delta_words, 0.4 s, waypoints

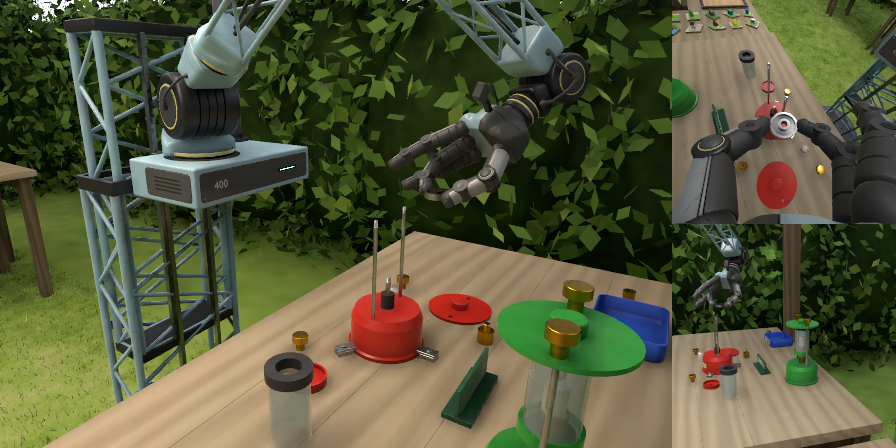R 171 181 746, -72 61 -33, -48 -9 87, 33, tips 0 -29 175, 30 98 175, 0 27 177, -30 106 171. Camera 426, 0 31 95, 100 0 0

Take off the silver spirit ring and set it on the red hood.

R right 51 down 82 away 39 tipaway 0 close 15t500509498i500496501m500487496r500493504
